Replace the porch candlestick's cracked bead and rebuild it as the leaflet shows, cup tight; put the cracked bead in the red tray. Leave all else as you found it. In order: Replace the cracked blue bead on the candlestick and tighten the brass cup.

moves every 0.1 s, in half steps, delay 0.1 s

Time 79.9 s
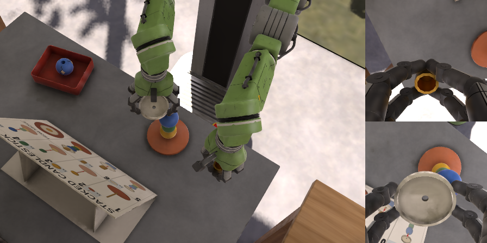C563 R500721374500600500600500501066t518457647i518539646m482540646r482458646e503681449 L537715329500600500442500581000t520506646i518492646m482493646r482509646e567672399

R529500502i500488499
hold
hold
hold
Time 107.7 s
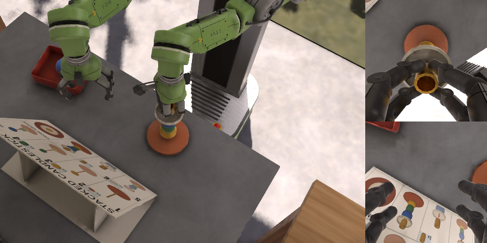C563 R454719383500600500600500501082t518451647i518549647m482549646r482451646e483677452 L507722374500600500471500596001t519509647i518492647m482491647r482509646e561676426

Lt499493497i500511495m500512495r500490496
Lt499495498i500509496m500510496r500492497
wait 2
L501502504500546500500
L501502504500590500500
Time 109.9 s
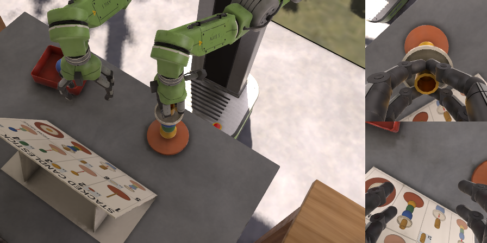C563 R454719383500600500600500501082t518451647i518549647m482549646r482451646e483677452 L507722374500600500519500402000t520506645i518493646m482492646r482508646e560681426

L500502502498612500500e497500496
L500500502498610500500e498498498
L500500502500610500500e497496496
L500502502500612500500
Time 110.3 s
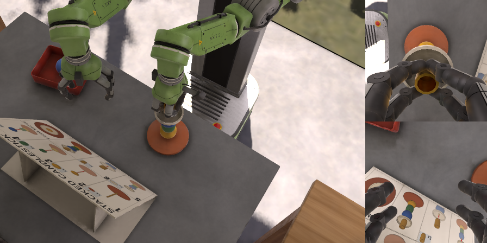C563 R454719383500600500600500501082t518451647i518549647m482549646r482451646e483677452 L507722374500600500442500418000t520506645i518493646m482492646r482508646e560681426

L500502502500610500500
L500500502500610500500
L500500502500610500500
L500502502500604500500r500488495
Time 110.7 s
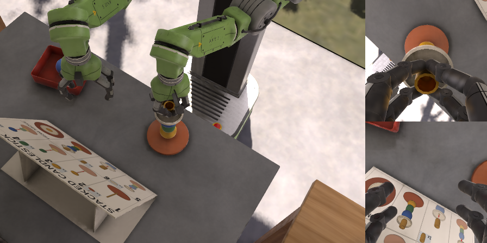C563 R454719383500600500600500501082t518451647i518549647m482549646r482451646e483677452 L507722374501600500401501486000t520506645i518493646m482492646r482508646e560684425

L500500502500566500500t499498498i500507496m500508496r500493496
L500500502500524502500t499506500i500498499m500498499r500502499
Lt499511501i500491500m500492500r500508500
Lt499511502i500490501m500491501r500509501
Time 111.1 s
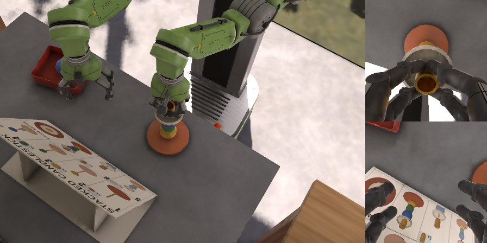C563 R454719383500600500600500501082t518451647i518549647m482549646r482451646e483677452 L507722374500600500403500525001t519508645i518492646m482491646r482509645e559686425

Lt499509501i500490501m500491501r500509501
Lt500503501i500495501m500495501r500505501
Lt499500500i500499500m500499500r500501500
L502502502500494500500t500498500i500501500r500499500
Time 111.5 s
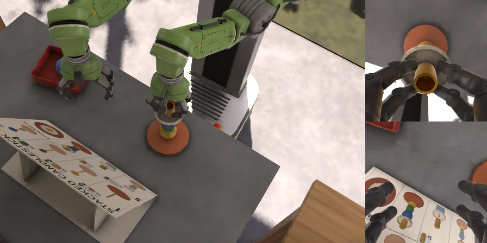C563 R454719383500600500600500501082t518451647i518549647m482549646r482451646e483677452 L507722374500600500403500525021t518519647i518482647m482482647r482518646e559686425

L502502502500458500500t500499500
L502502502500418498500
L501500504500398498500
L501500504500394500500
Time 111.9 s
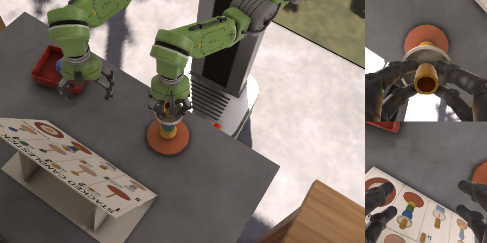C563 R454719383500600500600500501082t518451647i518549647m482549646r482451646e483677452 L507722374501600500401501485019t518517647i518483646m482482647r482517646e560685425

L500502502498394500500
L502502500498394500500
L502500502500394500500
L502500502500394500500
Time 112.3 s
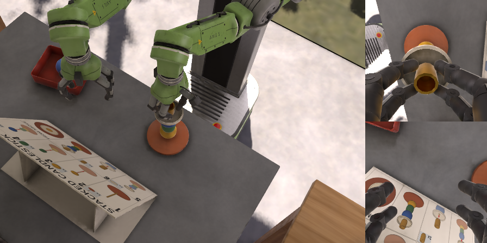C563 R454719383500600500600500501082t518451647i518549647m482549646r482451646e483677452 L507722374500600500440500420019t518517647i518483646m482482647r482517646e561680426

L500500502500394500500e500486498
L500502502500394500500
L502502502500394500500e497494496
L502500502500394500500e497500496
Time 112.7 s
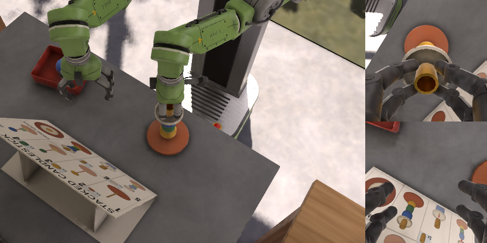C563 R454719383500600500600500501082t518451647i518549647m482549646r482451646e483677452 L507722374500600500513500401019t518517647i518483646m482482647r482517646e561676426

L500500502500396500500e497500496
L500500502500396500500e497498496
L502502502500394500500e497500496
L502502502500394500500e498496498
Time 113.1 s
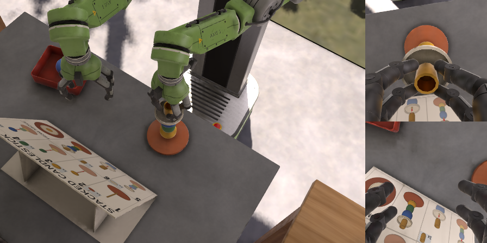C563 R454719383500600500600500501082t518451647i518549647m482549646r482451646e483677452 L507722374500600500578500438019t518517647i518483646m482482647r482517646e561677426

L500500502500394500500e497496496
Re499496496 L500500502500394500500e497502496
L502502502500394500500
L502502502500394500500
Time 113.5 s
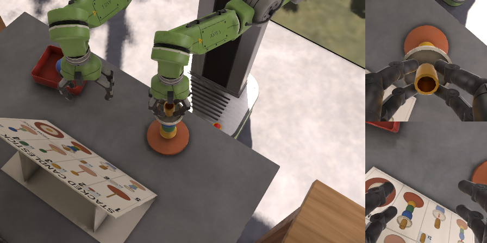C563 R454719383500600500600500501082t518451647i518549647m482549646r482451646e483677452 L507722374500600500599500511019t518517647i518483646m482482647r482517646e561677426

L500500502500394500500
L500500502498394500500
L502500502498394500500
L503502504500394500500t500497500i500502500m500503500r500498500
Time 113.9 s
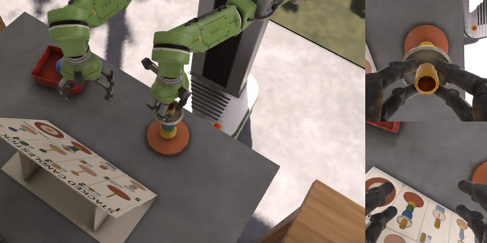C563 R454719383500600500600500501082t518451647i518549647m482549646r482451646e483677452 L507722374500600500563500578019t518517647i518483646m482482647r482517646e562672427

L500500502500394500500t500495500i500505500m500505500r500496500
L500502502500396500500t500495500m500505500
L502502502500396500500t500495500i500505500m500505500r500496500
L502502502500400500500t500495500i500505500m500505500r500496500
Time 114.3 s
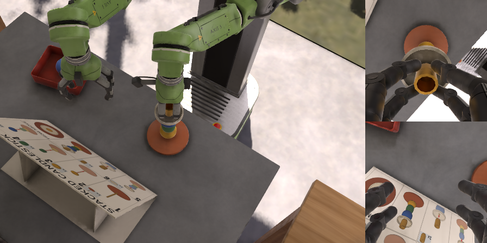C563 R454719383500600500600500501082t518451647i518549647m482549646r482451646e483677452 L507722374500600500491500600010t518512647i518487647m482486647r482514646e562671427

L502500502498436500500t500495500i500505500m500499500r500496500
Lt500500499i500505500m500499500r500501500
Li500505500r500501500
Lt500497499i500502499m500502499r500499500
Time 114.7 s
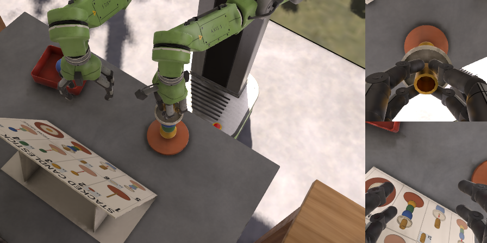C563 R454719383500600500600500501082t518451647i518549647m482549646r482451646e483677452 L507722374500600500455500589004t519510647i518490647m482487647r482512647e562671427

L503502504t500493498i500507497m500508497r500493498
Lt500490497i500511494m500512495r500487495
Lt500490496i500514493m500514494r500485494
Re497496496 L502500502500508500500e495510495
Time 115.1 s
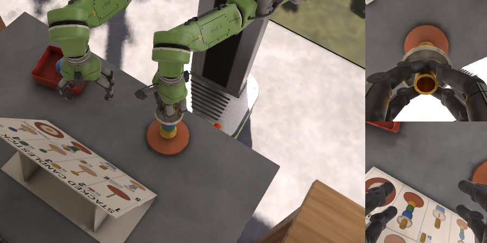C563 R454719383500600500600500501082t518451647i518549647m482549646r482451646e483677452 L507722374500600500455500589000t519506646i518492646m482489646r482510646e562671427

L500500502500544500500
L501500504500582500500t499496498i500508496m500507497r500493497
L501500504500602500500i500508497r500492497
L501500504500606500500t499496498i500510496m500509497r500491496
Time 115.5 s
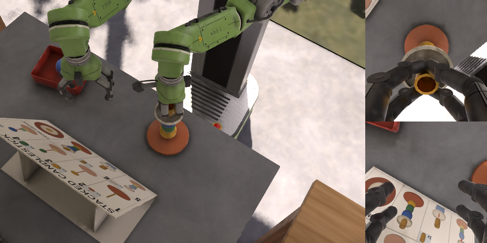C563 R454719383500600500600500501082t518451647i518549647m482549646r482451646e483677452 L507723374500600500493500600000t520504645i518493646m482491645r482508646e562674427

L501500504500606500500t499495498i500512495m500510496r500490496
L500500502502608500500t499494497m500511495r500489495
L502500502502608500500
L503500504500606500500i500512494m500511495
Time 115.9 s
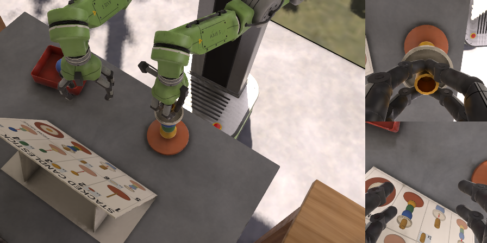C563 R454719383500600500600500501082t518451647i518549647m482549646r482451646e483677452 L507723374500600500566500575000t520503645i518494646m482492645r482508646e561678426

L503500504500606500500
L503500504500608500500
L502500502500608500500
L502500502500606500500e497498495
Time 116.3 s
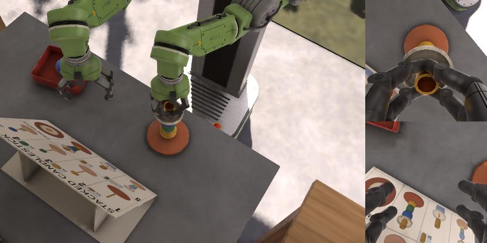C563 R454719383500600500600500501082t518451647i518549647m482549646r482451646e483677452 L507723374500600500600500507000t520503645i518494646m482492645r482508645e561681426

L502500502500606500500
Re497498496 L502500502500606500500e497492496
L502500502500608500500
L502500502500608500500
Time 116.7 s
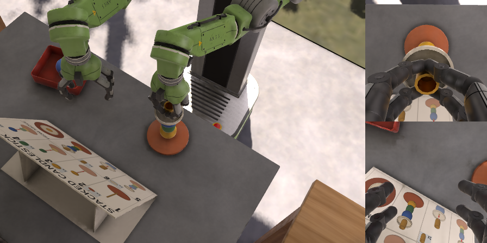C563 R454719383500600500600500501082t518451647i518549647m482549646r482451646e483677452 L507723374500600500576500435000t520503645i518494646m482492645r482508645e560682426

L502500502500606500500
L502500502500606500500
L502500502500606500500
L502500500500606500500
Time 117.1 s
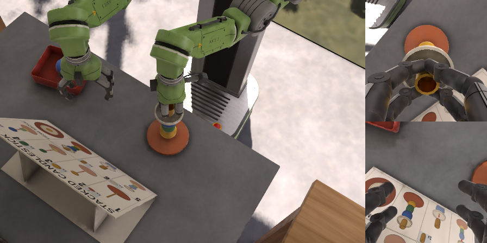C563 R454719383500600500600500501082t518451647i518549647m482549646r482451646e483677452 L507723374500600500507500400000t520503645i518494646m482492645r482508645e560685425

L500500500500608500500
L500500502500606500500
L500500502498592500500
L500500500498578500500
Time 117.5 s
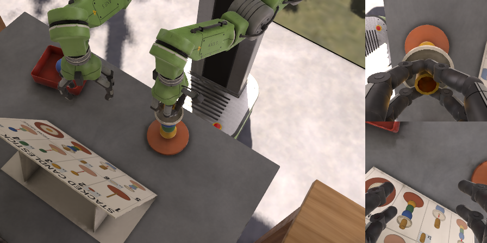C563 R454719383500600500600500501082t518451647i518549647m482549646r482451646e483677452 L507723374500600500436501423000t520503644i518494646m482492645r482508645e559688424

L500500502500572500500
L500500502500572500500
L500500502500570500500t498497499i500510496m500508497r500491496
L500500502500566500500i500509496m500507497r500492497
